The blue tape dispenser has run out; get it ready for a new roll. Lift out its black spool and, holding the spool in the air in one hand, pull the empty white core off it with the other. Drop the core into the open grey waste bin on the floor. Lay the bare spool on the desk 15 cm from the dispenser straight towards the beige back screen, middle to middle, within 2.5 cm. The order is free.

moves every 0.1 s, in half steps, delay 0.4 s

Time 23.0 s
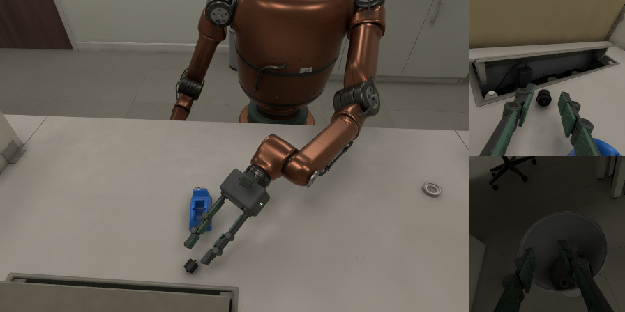C545 R437751415507562422401512500040e454681544 L486647333437542435428500570042e594630431

R507472543499494488500 L516460516
R503482525499496492500 L509474511
R503492512
hold
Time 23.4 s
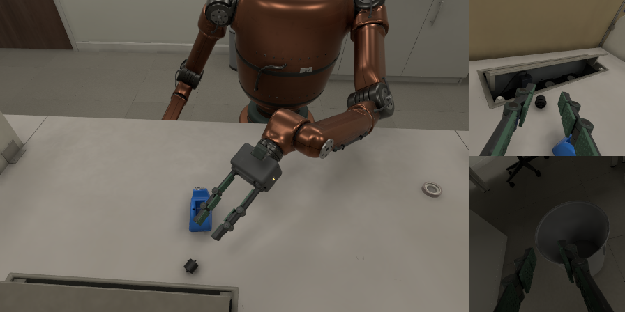C545 R439743429519561423403525495040e453676558 L492634338437542435428500570042e603629430

R502500500500498500500
R500500500
hold
hold
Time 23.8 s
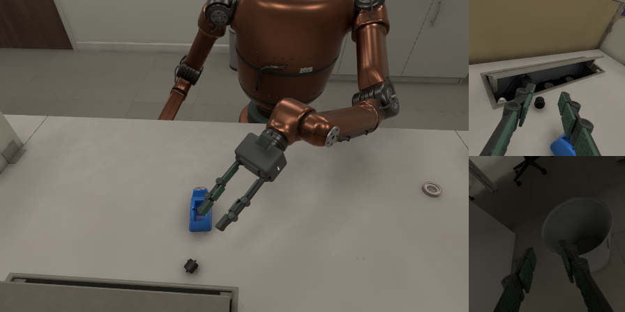C545 R440741432522560423404527494040e452675561 L492632339437542435428500570042e604629429

hold
hold
hold
hold
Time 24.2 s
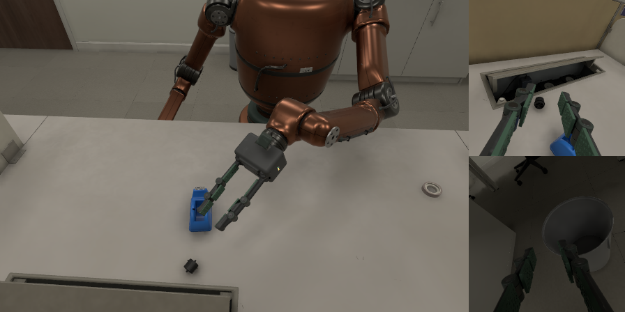C545 R440741432523560423404527493040e452675561 L492632339437542435429500570042e604629429

hold
hold
hold
hold
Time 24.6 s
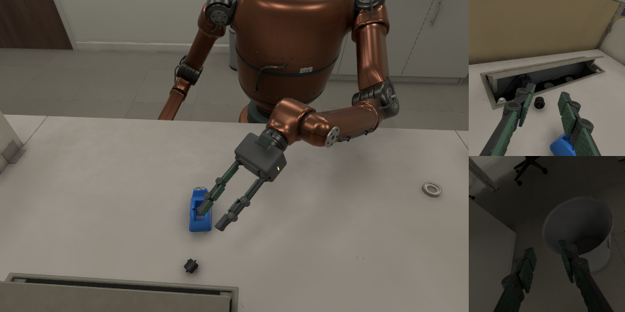C545 R439741432523560423404527493040e452675561 L492632339437542435429500570042e604629429

hold
hold
hold
hold
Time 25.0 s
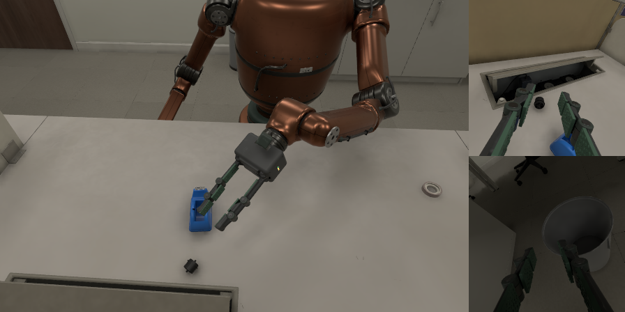C545 R439741432523560423404527493040e452675561 L492632339437542435429500570042e604629429

done
